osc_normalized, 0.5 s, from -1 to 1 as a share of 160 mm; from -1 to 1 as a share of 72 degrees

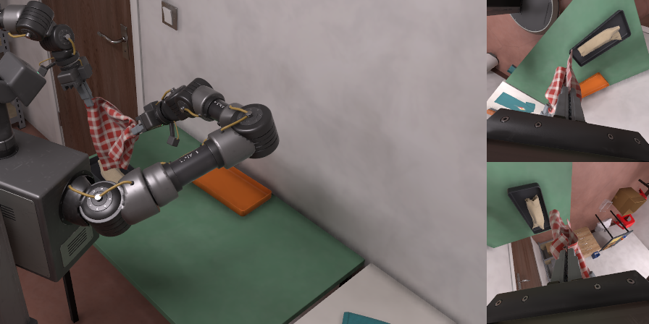R 473 -77 1149, 0 74 -68, -95 21 22, 3. L 473 82 1198, 8 -35 -93, 97 24 -1, 2. Base. Camera -749 -921 2182, 73 30 -61, 41 -91 5

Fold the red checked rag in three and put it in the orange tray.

[-0.037, 0.253, -0.319, 0.288, -0.185, 0.103, 0.63, -0.031, -0.370, 0.315, 0.240, 0.058, 0.002, 1.00, 0.000, 0.000, 0.000]
